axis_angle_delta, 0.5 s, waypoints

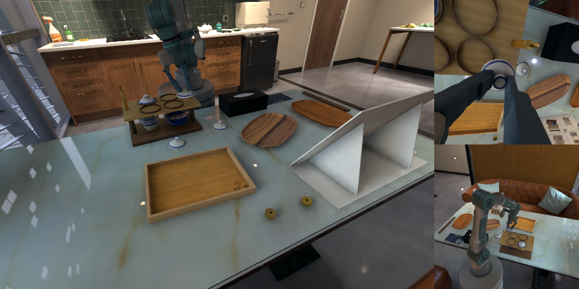R 353 -245 937, 11 19 -97, 48 85 22, 24. Base. Camera 988 -703 1187, -60 57 -56, 71 71 -3

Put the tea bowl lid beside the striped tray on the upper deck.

position: -4.1 -3.8 0.1; rotation: -0.56 0.82 0.12 0.8; gripper: 0.0
base: 0.0 0.0 0.0
